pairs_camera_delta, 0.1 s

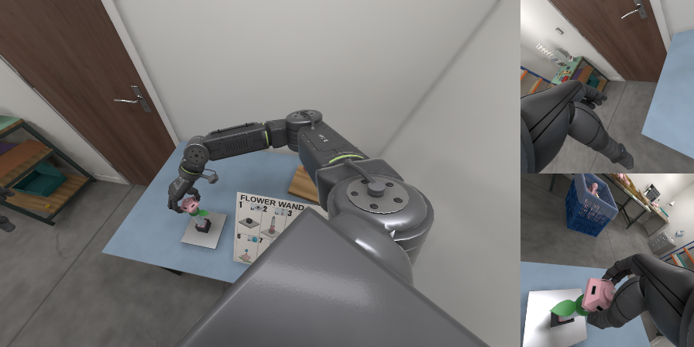R -238 101 574, 0 63 78, -78 49 -39, 48, tips 14 7 105, 20 68 105, 5 68 105, -8 36 47, -18 35 42. L -506 72 345, 0 62 78, 70 56 -45, 81, tips 13 10 103, 18 -89 104, 3 -90 105, -11 -90 102, -24 -88 86. Base. Head -44 51. Camera 741, 0 -62 -78

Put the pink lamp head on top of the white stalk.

R: position x=+0 y=+3 z=+4 rotation rx=+0.5 ry=-0.4 rz=+0.3 grip=-15 thumb thumb_x=+1 thumb_y=+22 thumb_z=-3 index index_x=-1 index_y=-11 index_z=-1 middle middle_x=+0 middle_y=-11 middle_z=-2 ring ring_x=+0 ring_y=+0 ring_z=+0 little little_x=+0 little_y=+0 little_z=+0 | L: position x=+0 y=+0 z=+0 rotation rx=+0.0 ry=+0.0 rz=+0.0 | base forward=+0 left=+0 turn_left=+0.0
